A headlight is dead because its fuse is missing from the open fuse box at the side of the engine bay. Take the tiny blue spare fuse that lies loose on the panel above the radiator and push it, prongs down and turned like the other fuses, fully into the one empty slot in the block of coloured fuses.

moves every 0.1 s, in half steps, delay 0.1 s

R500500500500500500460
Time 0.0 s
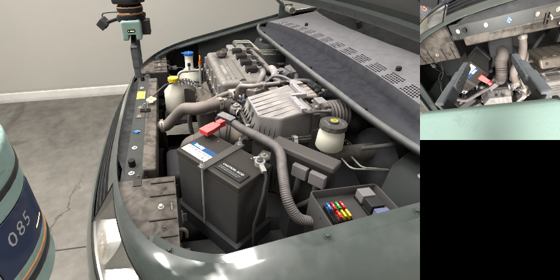C532 R449569451500600500485500599080e424440391

R498500500500496502460
R498502498498488502460
R494506498496474506500
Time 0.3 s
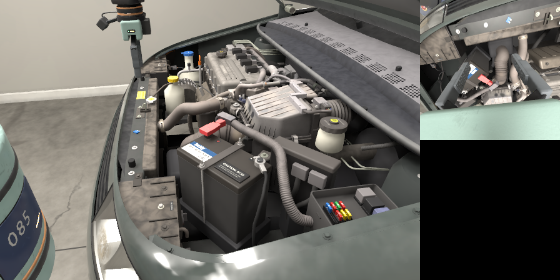C532 R449569451500600500485500599080e424440391

R492510498491458510460
R488514499487442513482
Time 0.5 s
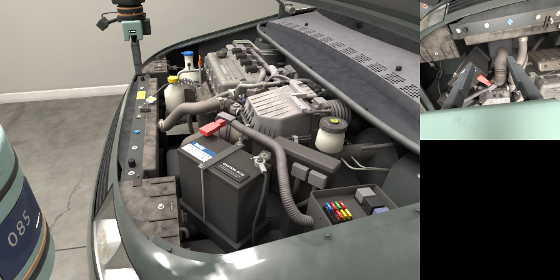C532 R449569451499600499482501598059e425440391

R488518497485430515500
R486518497483422517500
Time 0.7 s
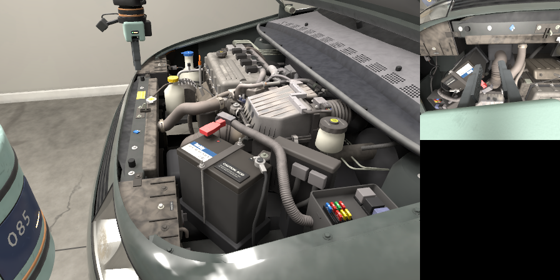C532 R448570451496600495465503593028e428442392

R488520497483418517500
R488520499481418517500
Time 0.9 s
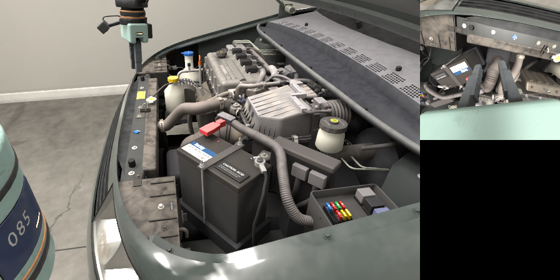C532 R447572450493599489445505583028e431445393

R490520499479418517500
R490520499479418515500
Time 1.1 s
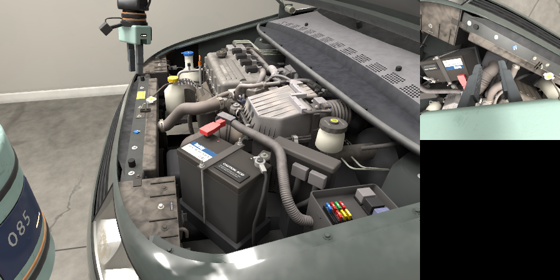C532 R446574450491598482426506567028e434449395

R492520500477418513500
R490520501477418509500
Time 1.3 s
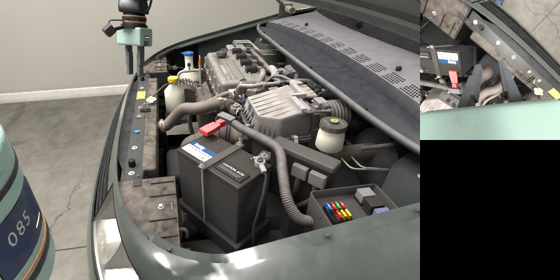C532 R445575450492596474412505547028e435454398

R492522504476418507500
R492522504476418503500
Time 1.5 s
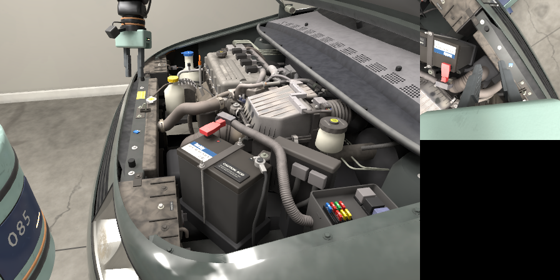C532 R444577450496594466403505524028e435458401

R494522504474418499500
R494522506476418497500
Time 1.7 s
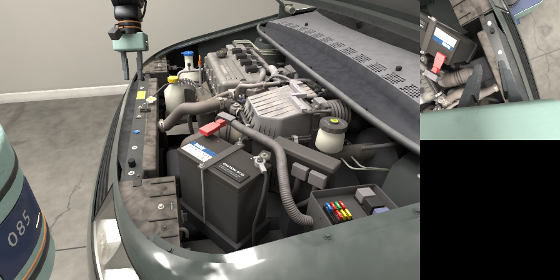C532 R444579451504591459400504500028e433462405

R494522508476418495500
R493522510478418493500
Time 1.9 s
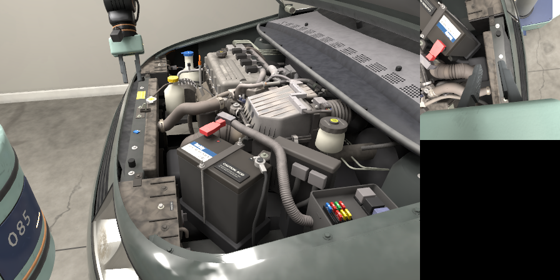C532 R443581451515588455403504476028e430465408

R493522512481418489500
R491522514485418487500
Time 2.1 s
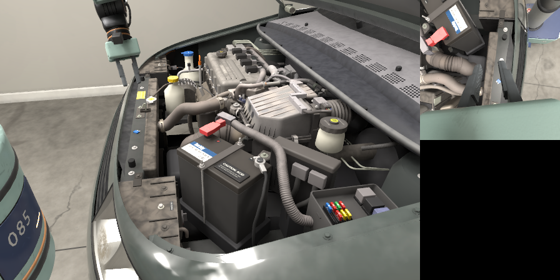C532 R443583452527585454412503453028e426467411

R491524516487416487500
R489524517489416485500
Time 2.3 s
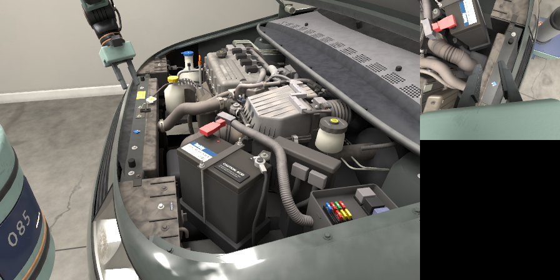C532 R442584453537582457422503438028e422467413

R489524517491416485500
R485524519493416486500
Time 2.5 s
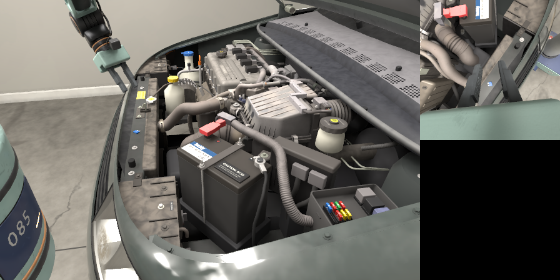C532 R442587454553578467444502417028e417467415

R485524519495416486500
R483526521495416488500e452490503
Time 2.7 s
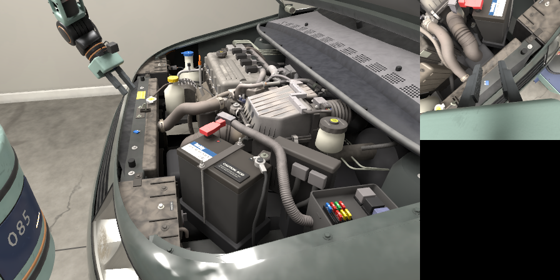C532 R441589456563575479466502406028e412466416

R479526521497414488500e458492504
R477528523499416490500e464494502
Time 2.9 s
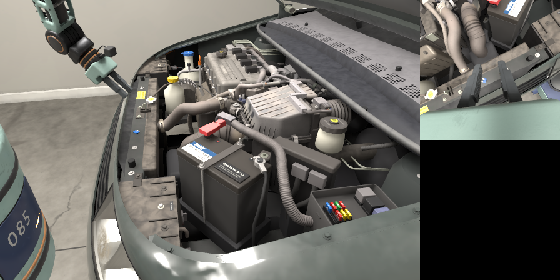C532 R439591458569572494490501400028e407466416

R477528521500416492500
R475530523500418494500
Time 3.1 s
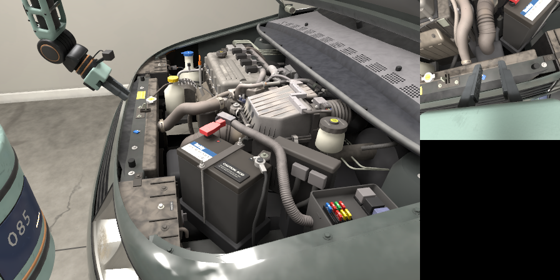C532 R438594460571570511515500401028e404465416

R475532521500420496500
R477538521500424498500
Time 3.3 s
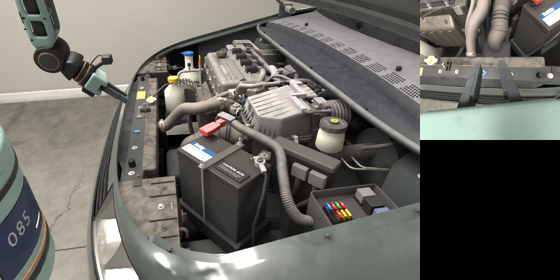C532 R436596462567568528538500408028e402465417

R479546523502428498500
R487556525502436500500
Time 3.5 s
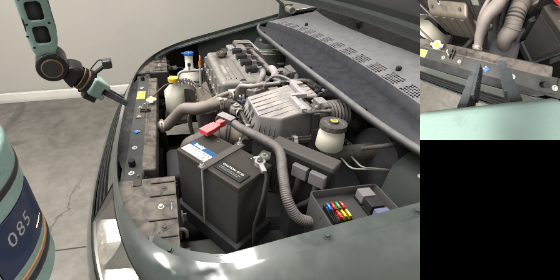C532 R434598463562568539553499415028e403466417

R494568528502444500500
R504576530502458500500
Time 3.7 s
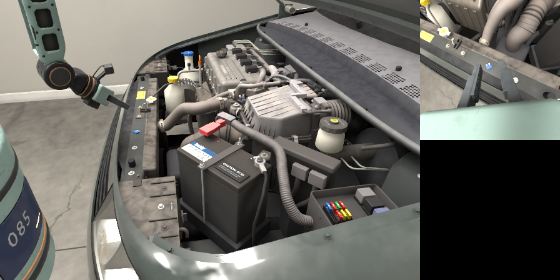C532 R433604465551568553573499431028e407470418

R510580533502470500500
R512576531502480500500
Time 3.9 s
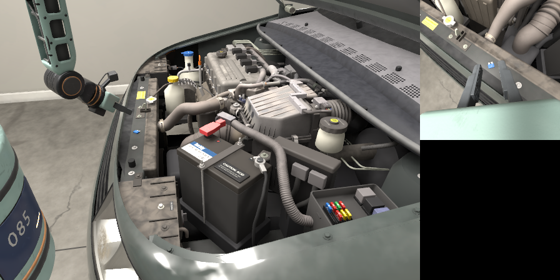C532 R433610468543567560581499442028e411476420

R511566525500488500500
R509550517500494500500
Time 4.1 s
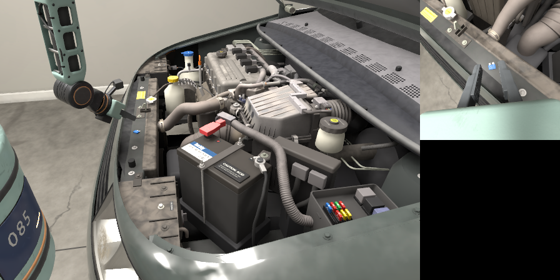C532 R434617470539567563585499448028e415483421

R505534512
R504520508
